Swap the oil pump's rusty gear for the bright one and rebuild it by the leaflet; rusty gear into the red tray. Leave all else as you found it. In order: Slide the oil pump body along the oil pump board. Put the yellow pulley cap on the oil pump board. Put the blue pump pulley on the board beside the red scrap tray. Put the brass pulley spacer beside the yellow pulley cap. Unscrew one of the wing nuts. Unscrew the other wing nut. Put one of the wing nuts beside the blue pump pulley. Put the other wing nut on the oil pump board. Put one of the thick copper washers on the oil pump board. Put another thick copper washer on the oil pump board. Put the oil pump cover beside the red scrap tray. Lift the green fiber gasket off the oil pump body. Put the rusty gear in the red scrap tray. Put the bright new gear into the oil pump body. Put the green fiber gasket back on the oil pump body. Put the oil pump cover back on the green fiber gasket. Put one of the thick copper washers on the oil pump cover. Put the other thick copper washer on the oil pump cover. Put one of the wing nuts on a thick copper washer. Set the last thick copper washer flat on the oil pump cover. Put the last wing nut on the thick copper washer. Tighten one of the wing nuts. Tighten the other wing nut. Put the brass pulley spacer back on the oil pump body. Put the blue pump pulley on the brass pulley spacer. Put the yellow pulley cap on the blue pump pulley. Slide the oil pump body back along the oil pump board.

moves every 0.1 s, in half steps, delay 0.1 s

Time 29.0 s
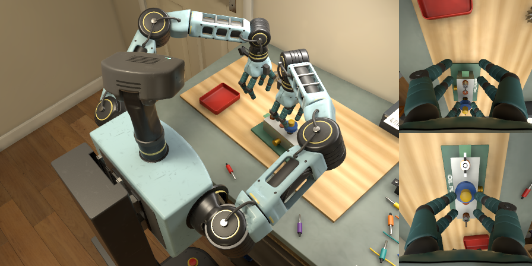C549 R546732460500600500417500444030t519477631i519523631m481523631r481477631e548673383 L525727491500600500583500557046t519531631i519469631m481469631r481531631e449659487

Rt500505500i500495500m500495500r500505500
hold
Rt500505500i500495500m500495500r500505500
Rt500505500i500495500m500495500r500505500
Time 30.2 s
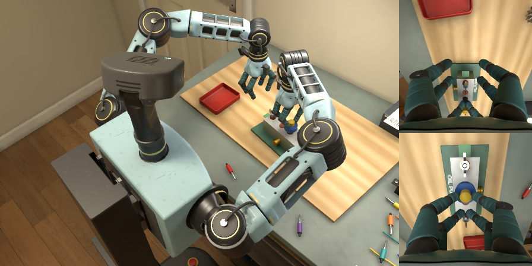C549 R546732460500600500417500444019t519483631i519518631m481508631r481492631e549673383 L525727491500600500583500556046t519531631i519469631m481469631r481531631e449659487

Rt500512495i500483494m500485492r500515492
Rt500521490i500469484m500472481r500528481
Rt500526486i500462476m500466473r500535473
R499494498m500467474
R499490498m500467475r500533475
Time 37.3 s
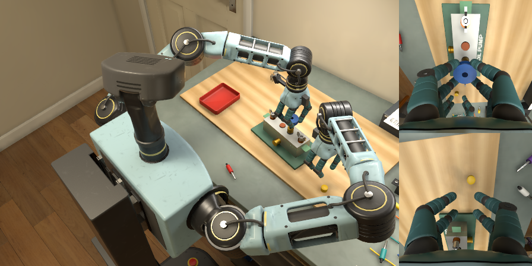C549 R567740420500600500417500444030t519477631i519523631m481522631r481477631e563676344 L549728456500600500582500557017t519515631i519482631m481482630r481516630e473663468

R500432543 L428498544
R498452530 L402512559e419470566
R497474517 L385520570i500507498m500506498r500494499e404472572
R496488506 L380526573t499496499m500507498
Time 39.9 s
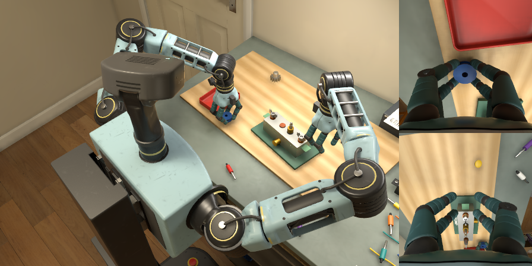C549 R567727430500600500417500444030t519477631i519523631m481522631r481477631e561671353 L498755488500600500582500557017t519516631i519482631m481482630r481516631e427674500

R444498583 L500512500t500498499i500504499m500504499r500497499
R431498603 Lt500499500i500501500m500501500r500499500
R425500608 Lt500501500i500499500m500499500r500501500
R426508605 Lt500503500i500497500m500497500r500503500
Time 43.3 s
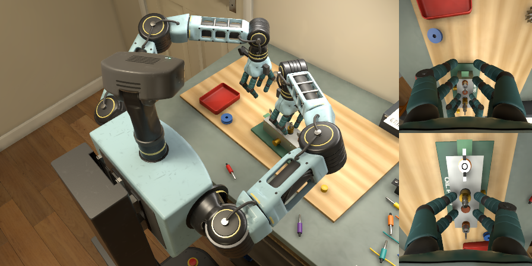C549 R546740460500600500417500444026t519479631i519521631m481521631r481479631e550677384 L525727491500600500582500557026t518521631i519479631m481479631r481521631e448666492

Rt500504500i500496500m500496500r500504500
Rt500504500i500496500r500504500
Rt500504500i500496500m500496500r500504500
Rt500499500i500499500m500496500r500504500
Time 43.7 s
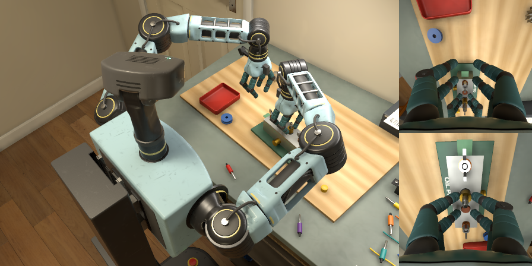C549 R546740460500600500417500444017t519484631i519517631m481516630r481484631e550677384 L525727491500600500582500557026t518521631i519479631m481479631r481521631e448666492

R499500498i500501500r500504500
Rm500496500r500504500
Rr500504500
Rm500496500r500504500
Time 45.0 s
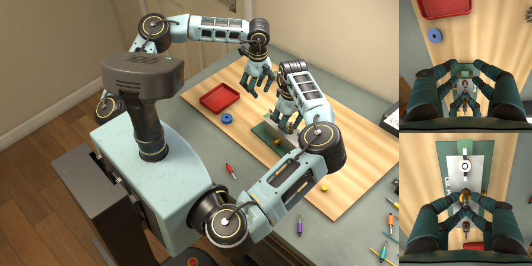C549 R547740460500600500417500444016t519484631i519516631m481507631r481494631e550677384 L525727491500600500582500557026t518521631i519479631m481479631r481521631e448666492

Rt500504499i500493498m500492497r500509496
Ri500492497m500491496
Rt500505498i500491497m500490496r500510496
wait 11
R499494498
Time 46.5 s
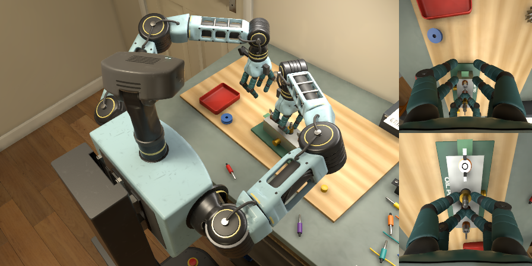C549 R547740460500600500417500444015t519484630i519516631m481506631r481495632e550677384 L525727491500600500582500557026t518521631i519479631m481479631r481521631e448666492

R499488498
R499478498
R498464496
R498452496
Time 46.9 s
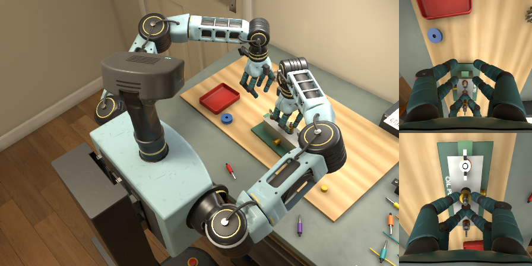C549 R547738460500600500417500444015t519484630i519516631m481506631r481495632e549676384 L525727491500600500582500557026t518521631i519479631m481479631r481521631e448666492

R498444496
R499444498 L504502491500504500500t501490500i500510500m500505500r500490500
R499450498 L511506478500514500500
R503462487 L521510462500526500500t500495500i500505500m500505500r500495500
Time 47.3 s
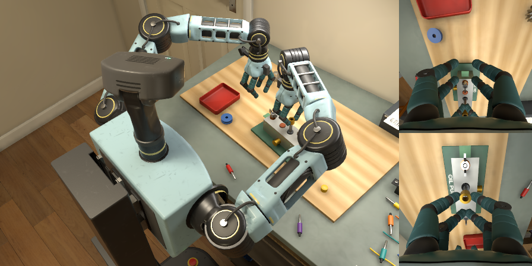C549 R546729460500600500417500444015t519484630i519516631m481506631r481495632e549673383 L526727490500600500583500556017t518516631i519483631m481481631r481517631e448666492

R510474470 L532514448500538500500t500497500i500504500m500505500r500496500
R522490442 L539516440500544500500m500505500
R535506410 L540518434502548499500i500503499m500502499r500497499e549508473
R545522387e552498395 L538518438502544499500t500495498i500508497m500507497r500492497e547508474
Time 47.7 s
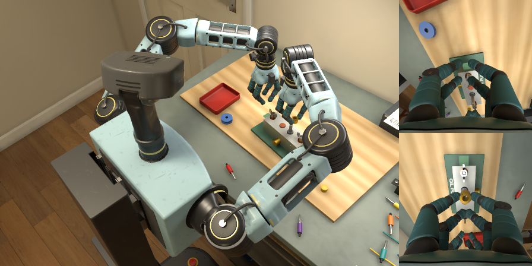C549 R550725453501600500417501444015t519484630i519516631m481506631r481495632e553670375 L532730481500600500594500533007t519511631i519488631m481487631r481512631e456668488

R548532374e549504385 L533514445502538499500t500499500i500501500m500502500r500499500e541508475
R542538384e538510395 L522510460500528500500i500499501e531508482
R532542409 L511506478t500502501r500503501
R523546434
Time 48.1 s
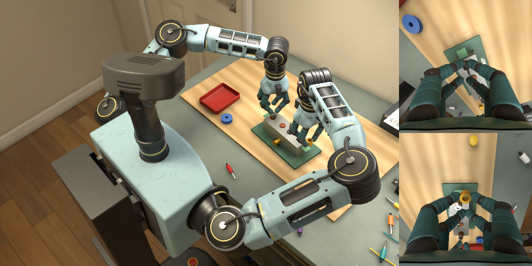C549 R557730435501600501417501444015t519484630i519516631m481506631r481495632e559670360 L537732474500600501599500516003t519510631i519490631m481489631r481510631e460669485

R515550454 L497500499499502498500
R512564462498498501500
R512588462
R511596465
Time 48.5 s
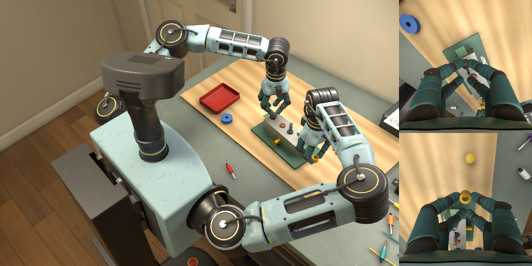C549 R560740427500600500418500443015t519484630i519516631m481506631r481495632e562674351 L537732474500600500599500514005t519511631i519490631m481489631r481511631e461669485

R509582473
R503554485
R499526494
R496510497
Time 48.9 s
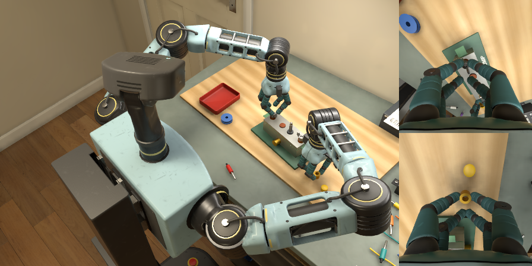C549 R562753423500600500418500443015t519484630i519516631m481506631r481495632e564680348 L537732473500600500599500514005t519511631i519490631m481489631r481511631e461669485

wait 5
R498498501
L496500500
hold
R497498499
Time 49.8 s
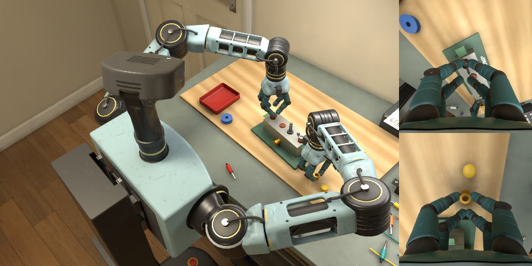C549 R562754423500600500418500443015t519484630i519516631m481506631r481495632e564680349 L537733474500600500599500514005t519511631i519489631m481489631r481511631e461669485

hold
hold
R497504499500502500500
R496510497
R496514497
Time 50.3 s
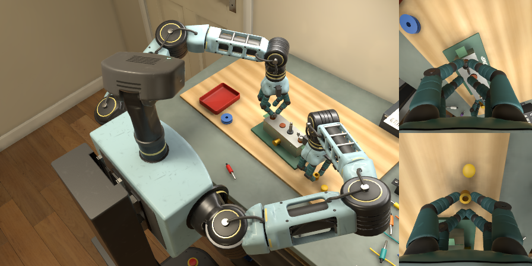C549 R562754423500600500418500443015t519484630i519516631m481506631r481495632e564680348 L537733474500600500599500514005t519511631i519489631m481489631r481511631e461669485

R497514499t500503499i500494498m500493497r500507497
R497508499t500501500i500498499m500498499r500502499
Rt500499500i500501500m500501500r500499500
Rt500497500i500503500m500503500r500497500
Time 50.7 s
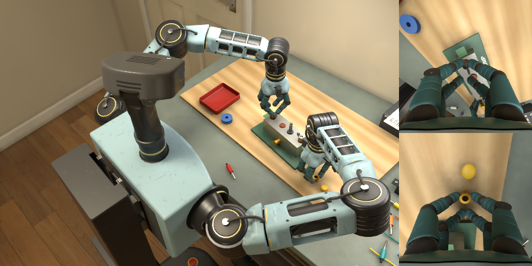C549 R562756423500600500417500444016t519484631i519516631m481507632r481494632e564681349 L537733474500600500599500514005t519511631i519489631m481489631r481511631e461669485

Rt500495500i500505500m500505500r500495500
Rt500490500i500509500m500515499r500483499
Rt500495500i500505500r500485499
Rt500499500i500502500
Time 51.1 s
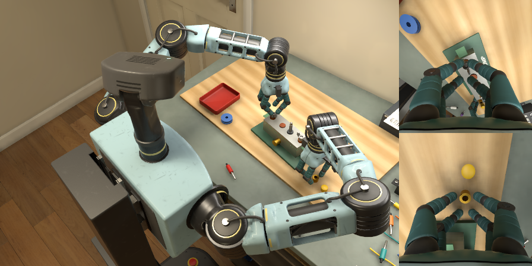C549 R561756423500600500417500444030t519476631i519523631m481516631r481484632e564681349 L537733474500600500599500514005t519511631i519489631m481489631r481511631e461669485

hold
R497494499
R497488499
R497476499
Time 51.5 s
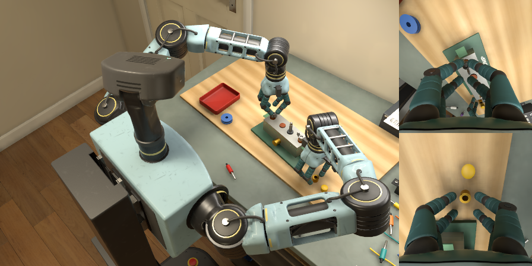C549 R561756423500600500417500444030t519477631i519524631m481523631r481477631e564681349 L537733474500600500599500514005t519511631i519490631m481489631r481511631e461669485

R496464502500502500500
R495440512500510500500e494470510
R493418526500520500500t500505500i500494500m500495500r500506500
R487408540500530500500t500511500i500488500m500489500r500512500
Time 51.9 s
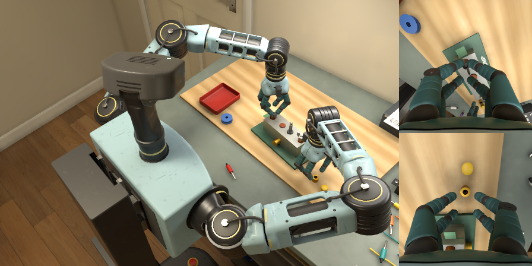C549 R561749424500600500416500446030t519477631i519523631m481523631r481477631e564679348 L537733474500600500599500514005t519511631i519489631m481489631r481511631e461669485

R485414550500536500500t500511500m500489500
R484432556500540500500t500503499i500494498m500495499r500505499
R483446558500542500500t500503500i500496500m500497500r500503500
R483458558500542500500t500502500i500496499m500497499r500503499
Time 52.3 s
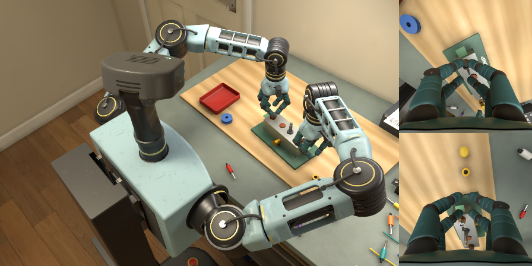C549 R559735432500600500406500465009t519487630i519513630m481513630r481487631e561673355 L537733474500600500599500514005t519511631i519489631m481489631r481511631e461669485

R483462558500542500500t500506498i500492497m500493497r500508497
R484472557500542500500t500501500i500499500m500499500r500502500
R484484553500540500500t500503499i500496499m500495499r500505499
R489504539502528499500t500498501i500502501m500502501r500498501
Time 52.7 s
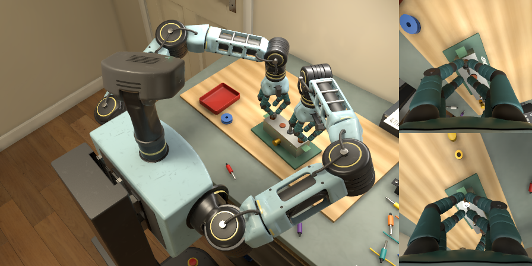C549 R556729444499600499400499493001t519490630i519508630m481509629r481492630e557670367 L537733474500600500599500514005t519511631i519489631m481489631r481511631e461669485

R493520522502516499500t500502499i500496499m500497499r500504499
R497520508t500498502i500504502m500503502r500496502 L499498498
R498512501t500498501
hold
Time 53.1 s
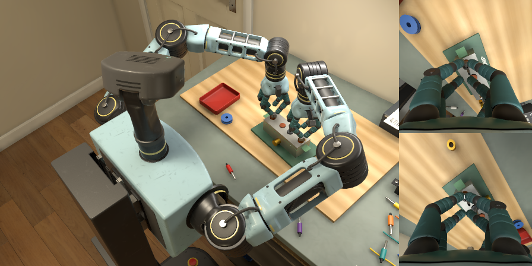C549 R556732447499600500400499500002t519490631i519508630m481509630r481492630e556671370 L537733474500600500599500514005t519511631i519489631m481489631r481511631e461669485

hold
Ri500501500r500499500
hold
R499500498500504500500 L499500498500504500500
R499500498499512498500 L499498498500510500500
R499500498499518498500 L499498498500518500500
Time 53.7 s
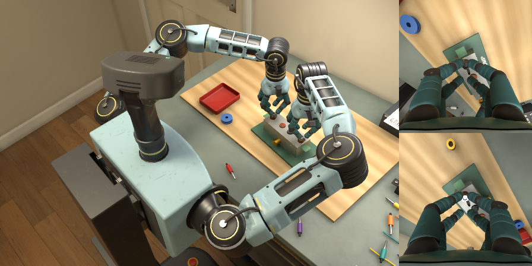C549 R556732447500600500400500500006t519489631i519511631m481511631r481489631e556671370 L537733474500600500599500514005t519511631i519489631m481489631r481511631e461669485

R498498496501522497500 L497498499500522500500
R498498496502534499500 L497498499500538500500
R498498496500556500500 L497498499500566500500
R499498498500574500500 L497498499500592500500
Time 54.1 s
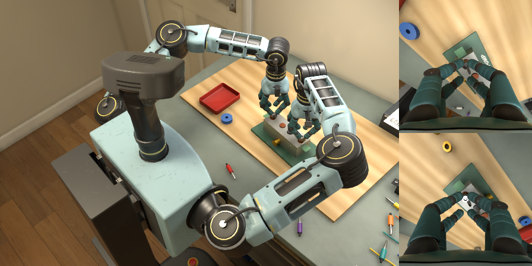C549 R556732447501600500401501513006t519489631i519511631m481511631r481489631e556670370 L537732474500600500600500500005t519511631i519489631m481489631r481511631e461669485

R499500498500584500500 L497500499500606500500
R497510499500564500500 L499510498500582500500
R497528499500520500500 L501528497500532500500
R497534499500466500500 L501534497500470500500
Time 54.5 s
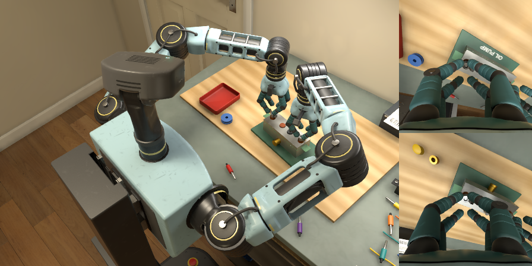C549 R556733447500600500415500553006t519489631i519511631m481511631r481489631e555669370 L537733474500600500586500449005t519511631i519489631m481489631r481511631e461672486

R499524498500416500500e504516503 L502526499500418500500
R499510498500384500500e503514501 L500510500502384499500
R499502498500368500500e503514501 L497502499502368499500e504484491
R499500498500362500500t499500500 L497500499500362500500
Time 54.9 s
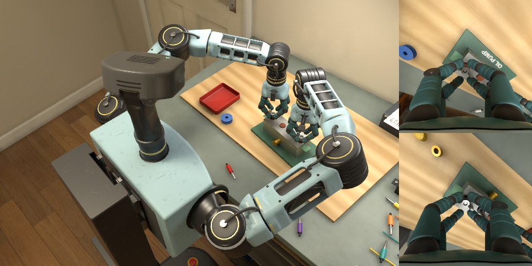C549 R556737447500600500402500521006t519489631i519511631m481511631r481489631e556672370 L537737474500600500598500480005t519511631i519489631m481489631r481510631e462673486

R499500498500362500500 L497500499500362500500i500499500r500501501
R499500498500362500500 L499498498500362500500
R497500499500362500500 L499498498500362500500
R497500499500360500500t500500501 L499500498500362500500
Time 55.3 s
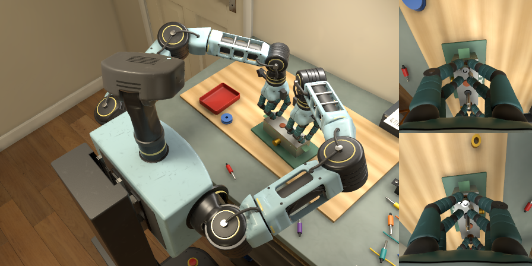C549 R556737447500600500417500444006t518489631i519511631m481511631r481489631e557674370 L537737474500600500582500557005t519511631i519489631m481489631r481511631e462670485

R497500499500360500500 L499500498500360500500e506482486
R499500498500360500500 L497500499500362500500i500499500r500501500
R499500498500362500500 L499498498500362500500
R499500498502362499500e501504502 L499498498500362500500
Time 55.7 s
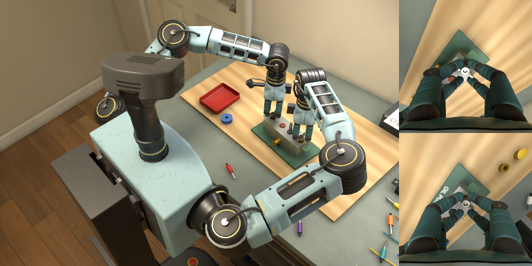C549 R556737447500600500485500401005t519489631i519511631m481511631r481489631e558677370 L537737474500600500515500599005t519511631i519489631m481489631r481511631e462667483

R499500498502362499500 L499498498500362500500
R499492498500394500500 L497490499500394500500
R497478499500454500500t500499500 L497476499500452500500r500499500
R497472499500524500500m500500499 L499472498500524500500i500498501
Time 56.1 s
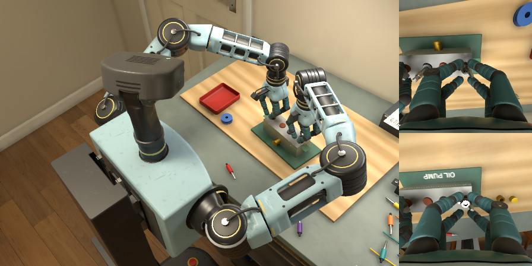C549 R556737447500600500562500422006t519489632i519511631m481511631r481489631e558678370 L537737474500600500438500578005t519511631i519489631m481489631r481512631e463663480

R497478499502582499500 L499478498500582500500
R497488499500618500500 L499490498500620500500i500499500
R499496498500636500500 L497498499500636500500i500501500
R499498498500640500500m500500501 L498500501500640500500e498518510
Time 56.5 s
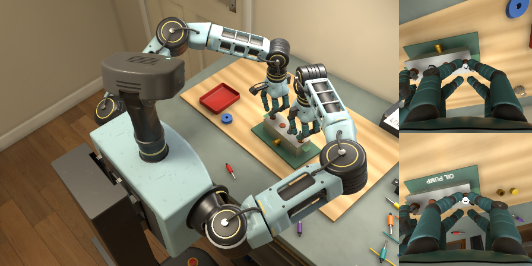C549 R556734447500600500521500402006t519488632i519511631m481511630r481489631e557676370 L537733473500600500479500598007t519511631i519488631m481489631r481511631e462665482

R499498498500642500500 L497500499500640500500
R497498499500642500500 L497500499500642500500
R496500497500642500500 L496498497500642500500
R497500499500642500500e493484504 L497498499500642500500
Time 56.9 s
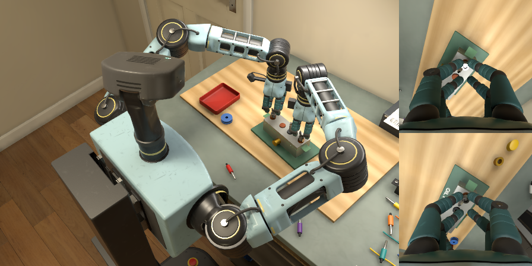C549 R556733447500600500450500413006t519488632i519511631m481511631r481489631e557674370 L537734474500600500549500587006t519511631i519489631m481489631r481511631e462667483

R499498498500642500500 L499498498500642500500
R499498498500642500500 L499500498500642500500
R499498498500642500500 L497500499500642500500
R497498499500642500500 L497500499499642498500
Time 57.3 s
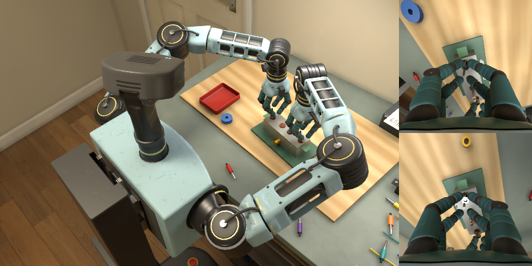C549 R556734447500600500402500479006t519488632i519511631m481511631r481489631e556671370 L537733474499600500598501522005t519511631i519489631m481489631r481511631e462670485

R499500498500642500500 L497500499499642498500e500512504
R497498499500642500500 L497500499499642498500
R499498498502642499500 L497498499502642499500
R499506498502608499500 L499506498502608499500
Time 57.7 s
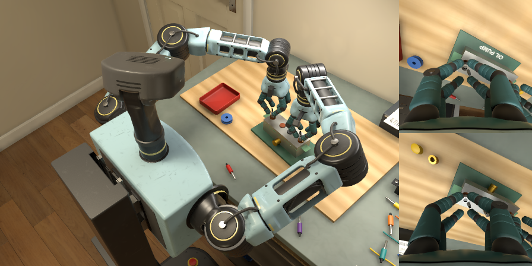C549 R556734447500600500419500558006t519488632i519511631m481511631r481489631e555669370 L537734474500600500581500442005t519511631i519489631m481489631r481511631e461673486

R499520498500548500500 L499520498500548500500
R497524499500476500500e501510506 L499526498500476500500
R499518498500418500500 L497520499500418500500
R498508496500382500500 L497508499500382500500
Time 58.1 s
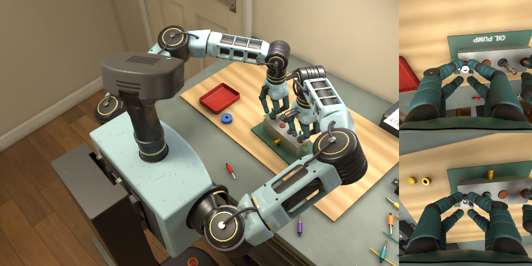C549 R556737447501600500442500582006t519488632i519511631m481511631r481489631e555669371 L537737474500600500558500419005t519511631i519489631m481489631r481511631e462675486

R498502496500364500500 L499500498500364500500r500501500
R499502498500358500500 L499500498500358500500e504486491
R499500498500358500500 L499500498500358500500
R499500498500358500500 L499500498502358499500
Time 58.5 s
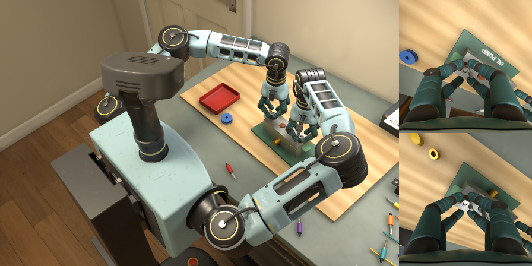C549 R556737447500600500404500527006t519489631i519511631m481511631r481489631e556671370 L537737474500600500596500473005t519511631i519489631m481489631r481510631e462674486

R497498499499358498500t500500499 L497500499500358500500r500502500
R499500498499358498500m500500499 L499498498500358500500
R499500498499358498500e502510504 L499498498500358500500
R499500498500358500500t499500500 L499498498500358500500r500502501
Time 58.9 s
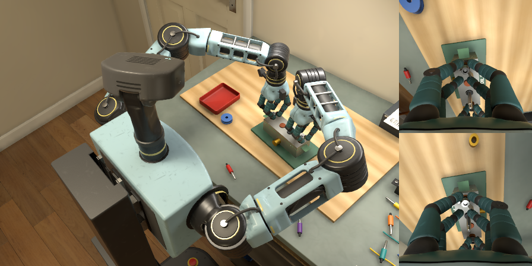C549 R556737447500600500421500438006t519489631i519511631m481511631r481489631e557675370 L537737474500600500579500562005t519511631i519489631m481489631r481511631e462670485

R497498499500358500500 L497498499500358500500i500499499e504478487
R499498498500358500500 L499500498500358500500
R499498498500358500500 L499500498500358500500
R497500499500358500500 L499498498500358500500i500499500
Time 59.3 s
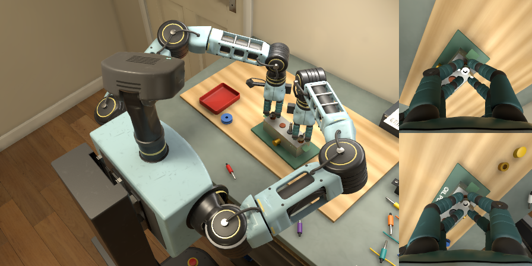C549 R556737447500600500482500402006t518489631i519511631m481511631r481489631e557676370 L537737474500600500517500598005t519511631i519489631m481489631r481512631e462667483

R497500499500358500500t500500501m500499501 L497498499500358500500r500499500
R499498498500382500500 L499498498500382500500i500499501
R499500498500428500500 L499498498500426500500
R499500498500468500500m500499500
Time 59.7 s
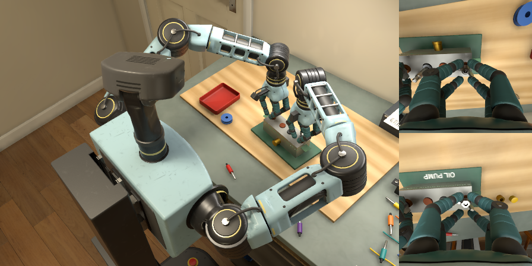C549 R556737447500600500559500419006t518489631i519511631m481511631r481489631e558678370 L537737474500600500441500581005t519511631i519489630m481489631r481512631e463664481

Li500499501
Lr500499499
Lr500498499
hold
Rt500500499m500500499
hold
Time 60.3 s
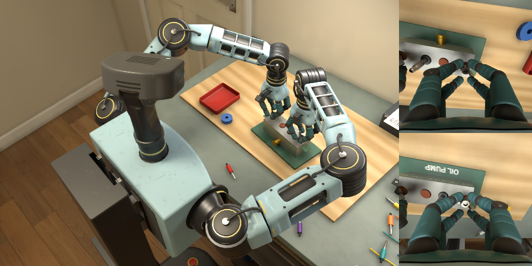C549 R556737447500600500570500428006t519489631i519511631m481511631r481489631e558679370 L537737474500600500430500571005t519511631i519489631m481489631r481511631e463664481

Li500498501
R499500498
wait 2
R499486498500516500500 L497484499500516500500i500499500
R497472499500538500500t500500501m500500501 L497472499500538500500
R497472499502574499500e495478503 L497472499500576500500r500500501
R496484497502608499500 L497484499500608500500r500501500
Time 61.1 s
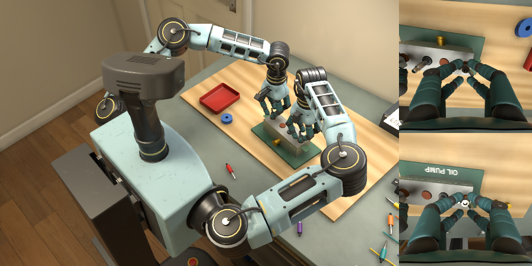C549 R556735447500600500563500423006t519489631i519511631m481511631r481489631e558678370 L537735474500600500436500577007t519511631i519488632m481489631r481510631e462663481

R496494497500630500500 L497494499500630500500i500501499r500501500
R499498498500638500500 L500500500500638500500
R499498498500640500500 L499500498500640500500i500501500
R499498498500642500500 L499500498500640500500
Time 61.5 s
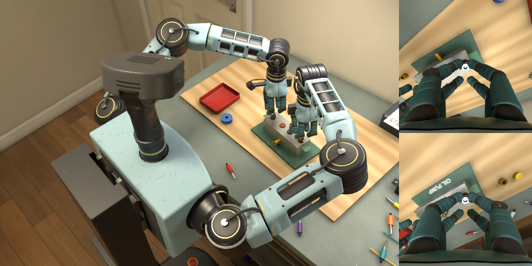C549 R556734446500600500490500401006t519489632i519511631m481511631r481489631e557675370 L537734474500600500510500599006t519511631i519489631m481489631r481511631e462667483

R497498499500642500500e494486505 L497498499500642500500e501516506
R497500499500642500500 L497498499500642500500
R497498499500642500500 L497500499500642500500
R499500498500642500500 L497500499500642500500
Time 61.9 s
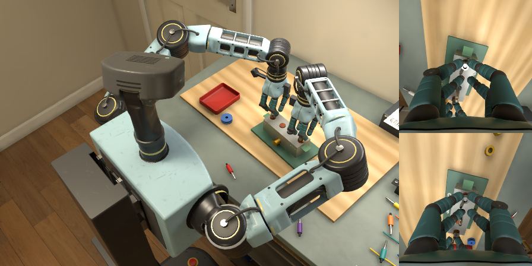C549 R556734447500600500426500433006t519489632i519511631m481511631r481489631e557673370 L537733474500600500574500567006t519511631i519489631m481489631r481511631e462669484

R499500498500642500500 L499500498499642498500
R499498498502642499500e491482505 L497498499499642498500
R497498499502642499500 L497498499500642500500
R497498499500642500500 L497498499502642499500e501510502
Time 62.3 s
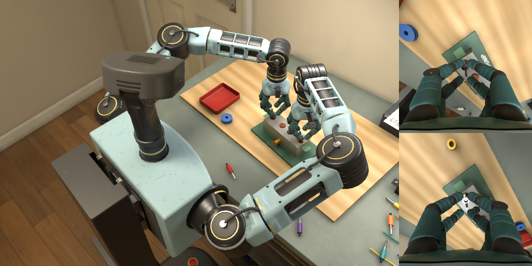C549 R556734447501600500400501510006t519489632i519511631m481511631r481489631e556670370 L537734474500600500600500490006t519511631i519489631m481489631r481511631e462672486

R497498499501642502500 L497500499502642499500
R499500498501632502500 L499502498500632500500
R499512498500578500500 L499514498500578500500
R499524498500514500500 L499524498500514500500
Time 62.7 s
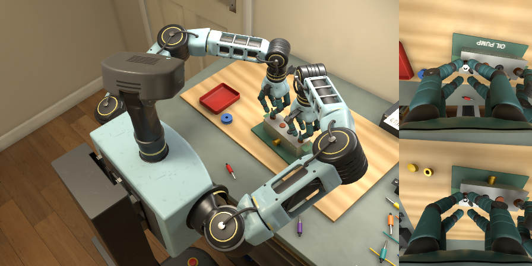C549 R556734447500600500440500580006t519489632i519511631m481511631r481489631e554667371 L537734474500600500560500420006t519511631i519489631m481489631r481511631e462674486

R499522498500444500500 L497524499499444498500
R499514498500398500500 L497512499499396498500
R498504496500370500500 L496502497500370500500
R498500496500360500500 L499498498500360500500e504484491
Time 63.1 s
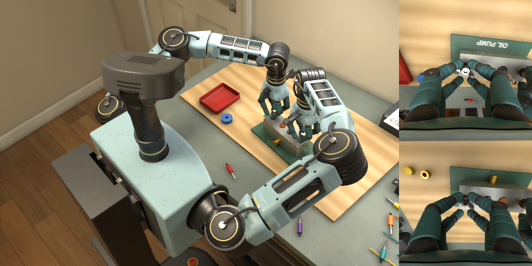C549 R556737447500600500430500571006t519489631i519511631m481511631r481489631e555669371 L537737474500600500571500429006t519511631i519489631m481489631r481511631e462675487

R499500498500358500500t500499500 L499500498500358500500
R499500498500358500500t500499499 L499500498500358500500r500501501
R499500498500358500500e504514503 L499498498500358500500
R499500498500358500500m500501499 L499500498500358500500
